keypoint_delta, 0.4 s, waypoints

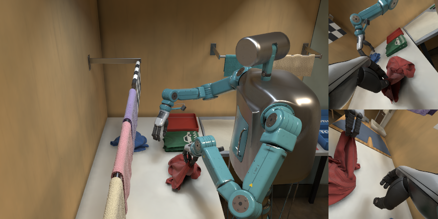R -13 824 1333, 0 100 0, -56 0 -83, 39, tips 15 20 124, 21 74 125, 4 74 125. L 124 830 1110, -5 99 10, 43 11 -90, 0, tips 15 -44 122, 20 -57 125, 4 -55 123. Base. Camera 986, 0 45 89, 100 0 0

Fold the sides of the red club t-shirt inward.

R500500500498500496502500504t500500500i500498500m500500500 L500463482499501501499501501t503484493i499513495m501503499 B500500500
